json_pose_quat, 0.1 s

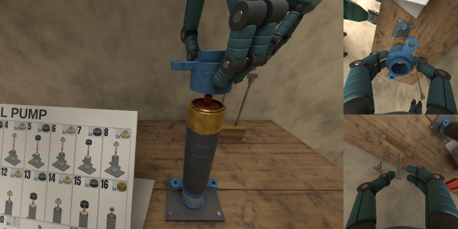R 525 -235 341, 27 16 -95, -58 81 -3, 24, tips 0 -21 145, 12 20 146, -12 21 146. L 366 -53 333, 2 -11 -99, 93 37 -2, 50, tips 0 34 145, 12 -33 146, -12 -34 146. Base. Head 0 29. Camera 199 0 353, 88 0 -48, 0 -100 0
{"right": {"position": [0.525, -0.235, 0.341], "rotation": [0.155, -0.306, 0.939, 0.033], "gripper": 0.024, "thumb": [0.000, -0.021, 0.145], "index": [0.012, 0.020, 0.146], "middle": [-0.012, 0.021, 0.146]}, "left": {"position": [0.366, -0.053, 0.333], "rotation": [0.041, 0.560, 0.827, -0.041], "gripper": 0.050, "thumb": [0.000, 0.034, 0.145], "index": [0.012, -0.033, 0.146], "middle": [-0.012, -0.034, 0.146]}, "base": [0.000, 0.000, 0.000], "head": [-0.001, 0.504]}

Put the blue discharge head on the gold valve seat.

{"right": {"position": [0.539, -0.229, 0.346], "rotation": [0.133, -0.377, 0.916, 0.028], "gripper": 0.026, "thumb": [0.000, -0.022, 0.145], "index": [0.012, 0.021, 0.146], "middle": [-0.012, 0.021, 0.147]}, "left": {"position": [0.365, -0.054, 0.319], "rotation": [0.042, 0.560, 0.826, -0.041], "gripper": 0.036, "thumb": [0.000, 0.018, 0.141], "index": [0.012, -0.021, 0.144], "middle": [-0.012, -0.021, 0.144]}}
